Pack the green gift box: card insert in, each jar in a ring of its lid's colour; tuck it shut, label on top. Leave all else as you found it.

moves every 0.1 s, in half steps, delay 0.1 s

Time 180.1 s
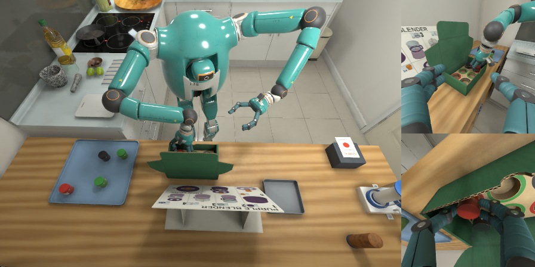C558 R470708355475593474588510454035t500474645i512526646m488525646e412634377 L538666377417521449448500585084t500551645i512450646m488450647e610596449

hold
hold
Rt500507498i500494499m500495499
Rt500501500i500500501m500500501
Rt500499500i500502500m500502500
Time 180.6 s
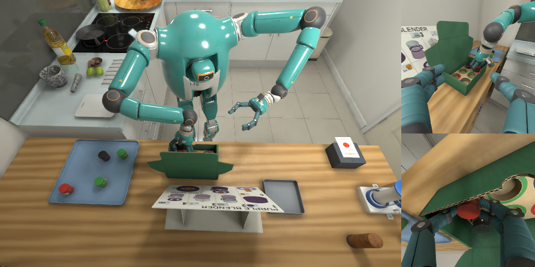C558 R470708355476593474588510454036t500473645i512526646m488525646e412634377 L538666377417521449448500585084t500551645i512450646m488450647e610596449

Rt500498500i500503500m500503500
Rt500497500i500503500m500503500
hold
Ri500503500
Ri500503500
R500490500i500503500
R500472500i500503500
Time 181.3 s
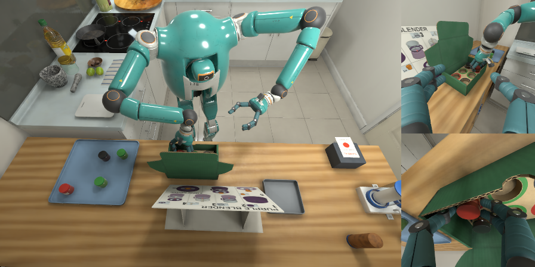C558 R470708355476593474588510454044t500469645i512530646m488529646e412635377 L538666377417521449448500585084t500551645i512450646m488450647e610596449

R502454499i500501500m500501500
R504440499500502500500t500499500m500502500
R484442491497512495500
R446456481489530488500t500499500
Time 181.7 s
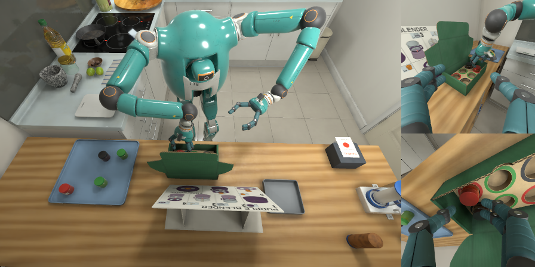C558 R470697355476593474588509453045t500469645i512532646m488530646e411630376 L538666377417521449448500585084t500551645i512450646m488450647e610596449

R413472474486544483500e411472536
R400480473484548480500
R399482471483550478500
R400488473484550480500
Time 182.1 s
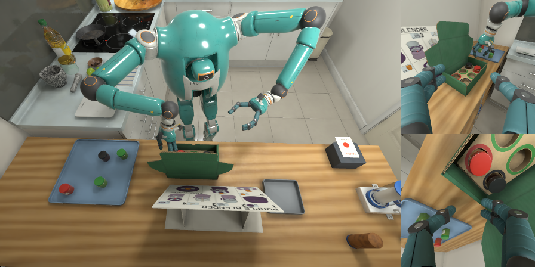C558 R452691349480594471568492427046t500468645i512532646m488531646e394624383 L538666377417521449448500585084t500551645i512450646m488450647e610596449

R399490471486550478500
R399494471487550477500
R399500471489548476500
R399504471491548475500
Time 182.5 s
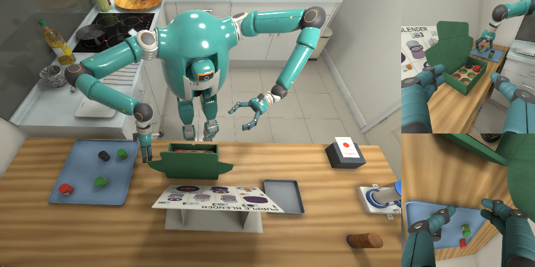C558 R430689343484593468534475409046t500468645i512532646m488531646e377620397 L538666377417521449448500585084t500551645i512450646m488450647e610596449

R399506471492550474500
R398506470492550474500
R398508470492548474500e470476549
R401508470491548475500e477476542
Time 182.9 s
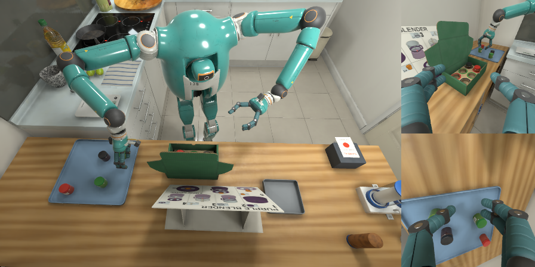C558 R407691337491594467492466406046t500468645i512532646m488531646e367616410 L538666377417521449448500585084t500551645i512450646m488450647e610596449

R401506470489550473500
R400506473492550474500
R399506471492548474500
R401508470491548475500
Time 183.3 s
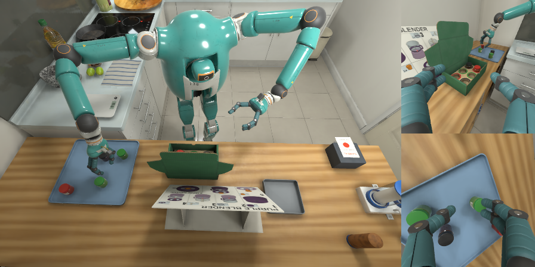C558 R385692330497593463452467419046t500468645i512532646m488531646e363612417 L538666377417521449448500585084t500551645i512450646m488450647e610596449

R399508471491550475500
R400508473491550475500
R400508473491548475500
R399508471492548474500
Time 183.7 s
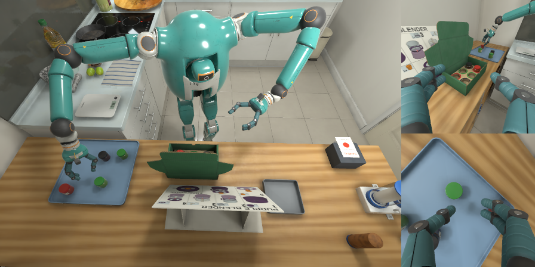C558 R363694324500591458420475445046t500468645i512532646m488531646e362613419 L538666377417521449448500585084t500551645i512450646m488450647e610596449

R403506471492548474500
R407506473492546477500
R420506477492540481500
R440504482493530486500
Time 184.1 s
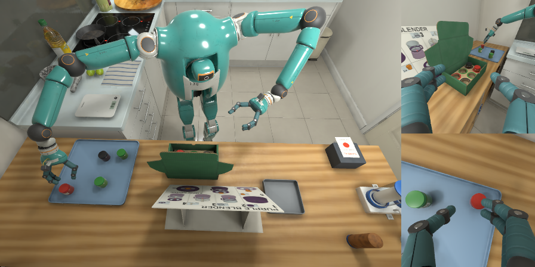C558 R343695318502588452403490477046t500468645i512532646m488531646e363621415 L538666377417521449448500585084t500551645i512450646m488450647e610596449

R464502490497518492500
R485500496499508498500
hold
hold
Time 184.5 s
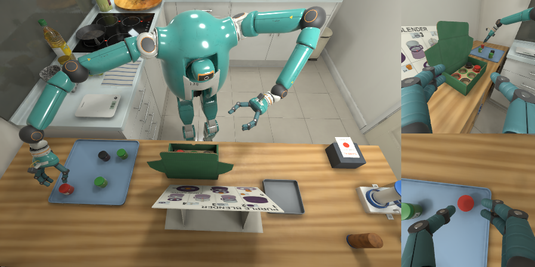C558 R336696316501587450401495489046t500468645i512532646m488531646e365626412 L538666377417521449448500585084t500551645i512450646m488450647e610596449

hold
hold
R504518495t500494500i500505500m500506500e506506491
R509536489e512518482
R511544488
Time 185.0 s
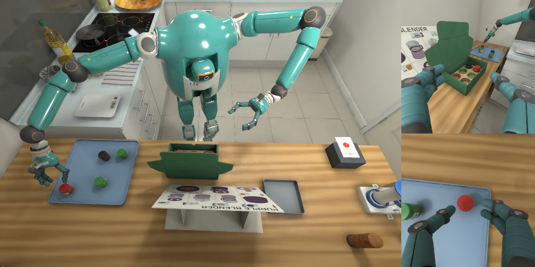C558 R336697316501587450401494489049t500467645i512533646m488532646e365626411 L538666377417521449448500585084t500551645i512450646m488450647e610596449

R507542488m500502500
R505538489
R502532492
R499520496
